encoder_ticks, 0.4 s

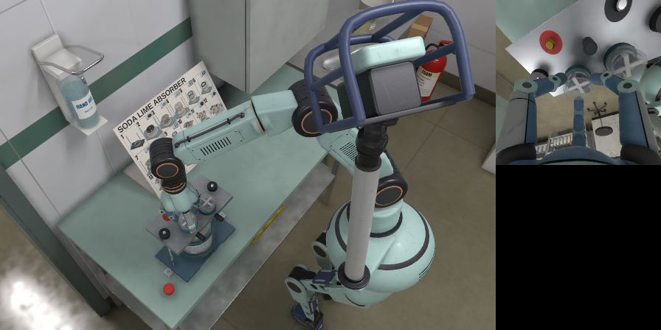R joints -50 26 80 -3 73 -164, 325 414 248, -11 0 -99, -82 -57 9, 43, tips 0 -28 146, 24 15 146, -27 17 147. Torso joints 247. Base. Camera -167 767 1283, 37 -47 -80, -78 -62 0
1477,2340,2954,2019,2877,183,43,0,-28,146,24,15,146,-27,17,147,247,0,0,2048

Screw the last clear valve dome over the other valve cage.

1460,2314,2995,1981,2833,183,56,0,-33,146,28,17,146,-33,20,147,247,0,0,2048
